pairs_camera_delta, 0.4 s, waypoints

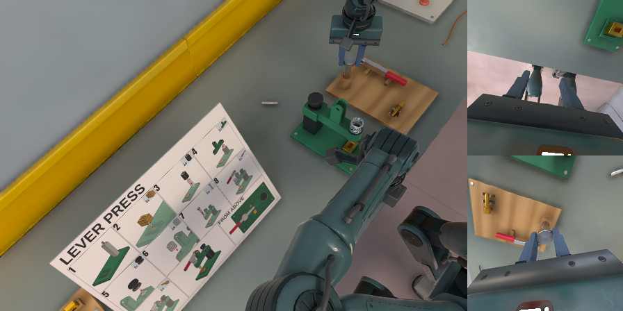R 289 -237 948, 13 49 86, -97 -11 21, 29. L 264 96 753, 13 49 86, 67 -69 29, 60. Base. Camera 852, -13 -48 -87

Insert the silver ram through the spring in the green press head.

R: position x=-9 y=-22 z=-52 rotation rx=-0.1 ry=-0.5 rz=-0.6 grip=-29 | L: position x=+0 y=+0 z=+0 rotation rx=+0.1 ry=+0.0 rz=+0.0 | base forward=+0 left=+0 turn_left=+0.0
